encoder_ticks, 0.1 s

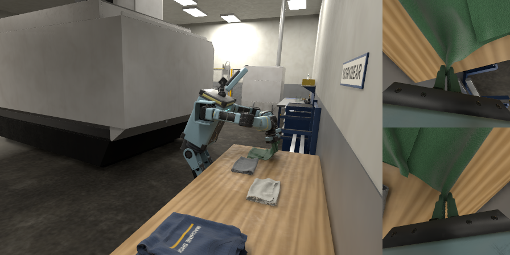R joints 111 19 -102 89 69 -72 -60, 576 -60 894, 33 0 -94, 66 71 23, 7. L joints 98 42 -85 100 61 -77 -75, 574 206 896, 35 0 -94, -66 71 -24, 7. Torso joints 440. Base. Camera 683 -2026 1449, -38 90 -20, 92 40 2
3308,2263,889,3059,2833,1230,1368,7,3165,2520,1084,3184,2740,1171,1195,7,440,0,0,2048

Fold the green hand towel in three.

3323,2282,870,3144,2757,1226,1454,7,3159,2553,1079,3263,2673,1177,1251,7,441,0,0,2048
